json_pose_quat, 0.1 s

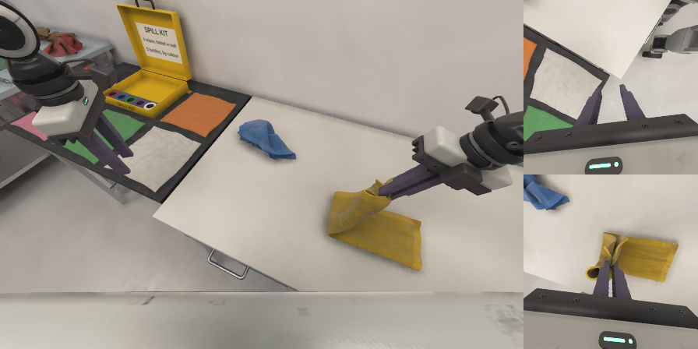R 360 -291 974, 12 26 -96, -40 -87 -29, 7. L 424 321 1013, 0 0 -100, -97 -24 0, 42. Base. Head 0 54. Camera 143 0 1351, 58 0 -81, 0 -100 0
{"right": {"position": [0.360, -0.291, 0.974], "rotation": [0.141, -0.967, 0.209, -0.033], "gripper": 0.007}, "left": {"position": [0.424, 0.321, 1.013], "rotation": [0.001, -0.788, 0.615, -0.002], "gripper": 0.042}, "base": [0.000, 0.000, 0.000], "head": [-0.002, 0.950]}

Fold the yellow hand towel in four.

{"right": {"position": [0.347, -0.319, 0.966], "rotation": [0.164, -0.963, 0.213, -0.035], "gripper": 0.005}, "left": {"rotation": [0.002, -0.788, 0.615, -0.001]}, "head": [0.001, 0.950]}
